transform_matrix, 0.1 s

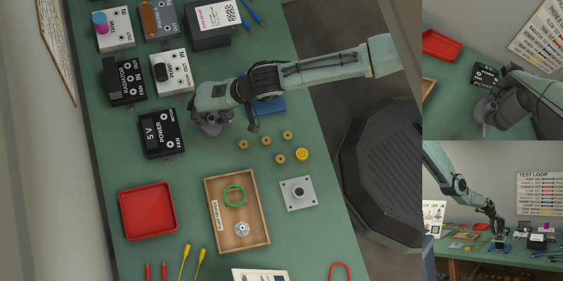R 683 -356 55, 0 0 -100, 71 -70 0, 27, tips 19 33 149, 31 79 150, 8 79 150, -14 48 77. Base. Camera 1051 163 1591, -20 -29 -94, -83 56 1
matrix: 0.704 0.710 0.001 0.683 0.710 -0.704 0.002 -0.356 0.002 -0.001 -1.000 0.055; gripper: 0.027; thumb: 0.019 0.033 0.149; index: 0.031 0.079 0.150; middle: 0.008 0.079 0.150; ring: -0.014 0.048 0.077
base: 0.000 0.000 0.000

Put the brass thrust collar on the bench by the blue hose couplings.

gripper: 0.028; thumb: 0.019 0.032 0.149; ring: -0.014 0.048 0.080
